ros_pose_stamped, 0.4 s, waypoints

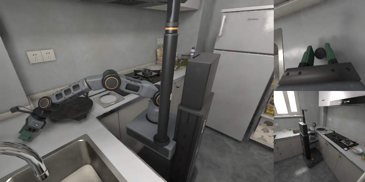R 471 616 40, 19 73 -66, 96 -27 -2, 35. Base. Camera -283 662 512, 55 -71 -44, -79 -61 -1
pose: {position: {x: 0.4710, y: 0.6161, z: 0.0398}, orientation: {x: -0.728, y: -0.549, z: -0.323, w: 0.255}}
gripper: {position: 0.0352}
base: {forward: 0.0000, left: 0.0000, turn_left: 0.000}

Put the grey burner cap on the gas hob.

pose: {position: {x: 0.4987, y: 0.4745, z: 0.0690}, orientation: {x: -0.809, y: -0.423, z: -0.324, w: 0.248}}
gripper: {position: 0.0001}
